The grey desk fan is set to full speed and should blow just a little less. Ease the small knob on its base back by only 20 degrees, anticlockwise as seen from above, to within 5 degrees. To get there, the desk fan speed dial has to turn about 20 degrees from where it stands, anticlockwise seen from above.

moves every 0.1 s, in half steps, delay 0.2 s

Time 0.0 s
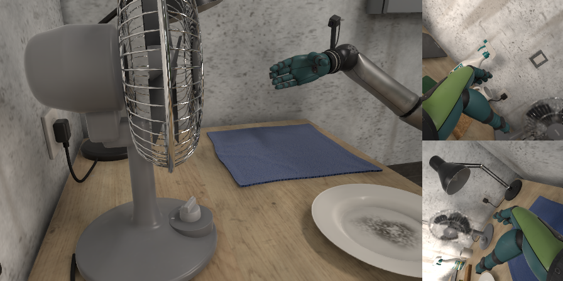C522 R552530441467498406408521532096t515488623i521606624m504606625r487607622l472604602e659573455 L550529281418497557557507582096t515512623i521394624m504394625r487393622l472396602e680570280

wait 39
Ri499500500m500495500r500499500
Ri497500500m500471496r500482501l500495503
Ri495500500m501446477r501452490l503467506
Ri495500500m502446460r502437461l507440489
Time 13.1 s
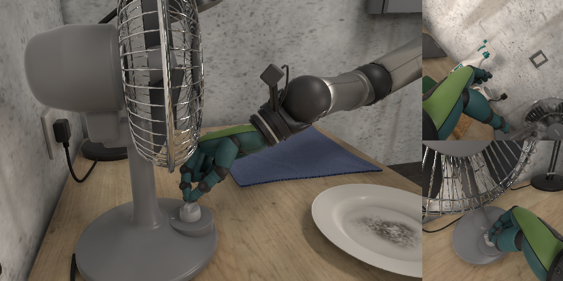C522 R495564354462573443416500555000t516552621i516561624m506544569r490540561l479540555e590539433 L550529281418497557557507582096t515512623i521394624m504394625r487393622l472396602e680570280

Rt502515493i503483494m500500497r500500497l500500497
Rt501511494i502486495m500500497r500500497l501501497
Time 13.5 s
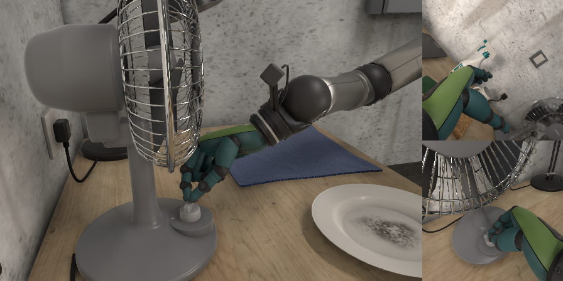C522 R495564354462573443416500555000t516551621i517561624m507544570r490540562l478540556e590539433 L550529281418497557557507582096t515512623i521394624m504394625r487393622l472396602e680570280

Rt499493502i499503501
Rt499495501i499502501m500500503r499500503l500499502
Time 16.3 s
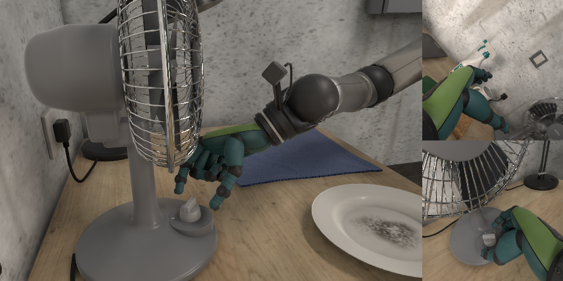C522 R496563355457573447422500563036t515513624i515584626m507542571r490539564l479539557e590540431 L550529281418497557557507582096t515512623i521394624m504394625r487393622l472396602e680570280

R506500505500522500500r500501501
R505500507500518500500e497496485
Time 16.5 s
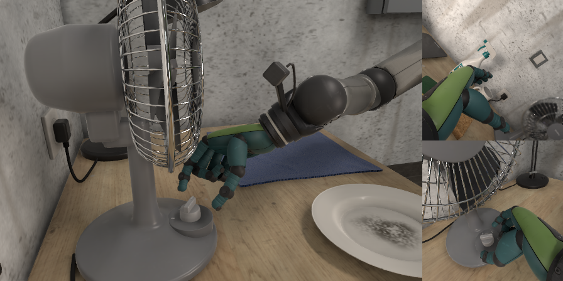C522 R497563356452573452429500570038t515510624i515583625m506543574r490539565l479539558e590541428 L550529281418497557557507582096t515512623i521394624m504394625r487393622l472396602e680570280

R503500505500514500500r500500501l501500501
R502498501500508500500t500501500
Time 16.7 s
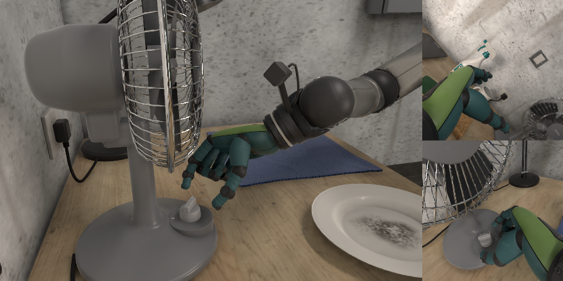C522 R497563357448573456435500576038t515510624i515583625m506544574r490540565l478539559e591542426 L550529281418497557557507582096t515512623i521394624m504394625r487393622l472396602e680570280

hold
hold
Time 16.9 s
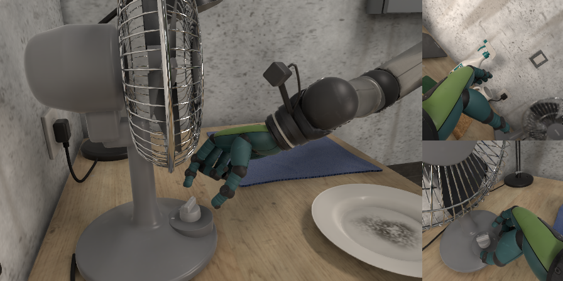C522 R498563358446573459439500579038t515510624i515583625m506544574r490540566l478539559e590541425 L550529281418497557557507582096t515512623i521394624m504394625r487393622l472396602e680570280

hold
hold
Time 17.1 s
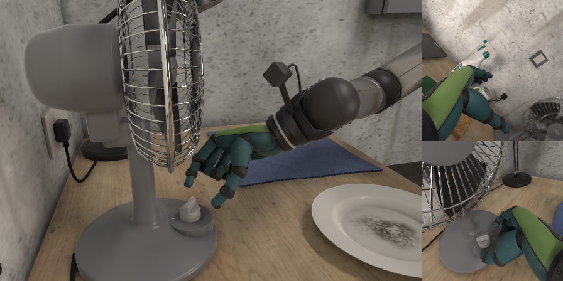C522 R498563357445573459440500580038t515510624i515583625m506544574r490540566l479539560e590541424 L550529281418497557557507582096t515512623i521394624m504394625r487393622l472396602e680570280

hold
hold
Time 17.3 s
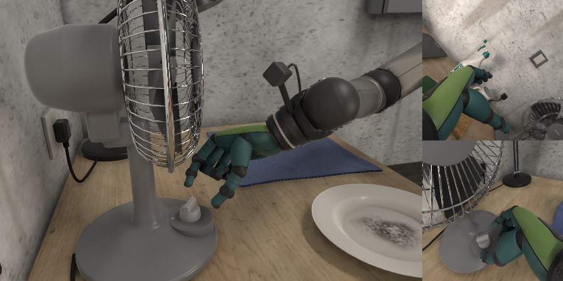C522 R498563358445573459440500580038t515511624i515583625m506544574r490540566l479539560e590541424 L550529281418497557557507582096t515512623i521394624m504394625r487393622l472396602e680570280

hold
hold
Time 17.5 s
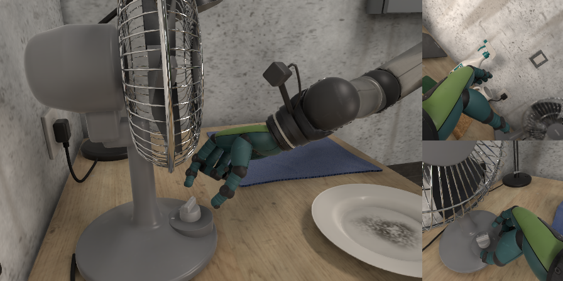C522 R498563358445573459440500580038t515511624i515583625m506544574r490540566l479539560e590541424 L550529281418497557557507582096t515512623i521394624m504394625r487393622l472396602e680570280

hold
R497506498t500501500i500499500
